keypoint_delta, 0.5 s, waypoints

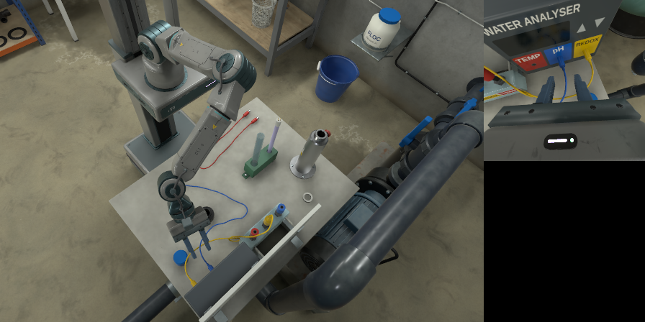R -54 937 187, 36 70 -61, -86 0 -51, 36. Base. Camera 1867, 7 88 46, 100 -7 0

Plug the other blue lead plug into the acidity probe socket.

R507509586411500445395499508 B500500500
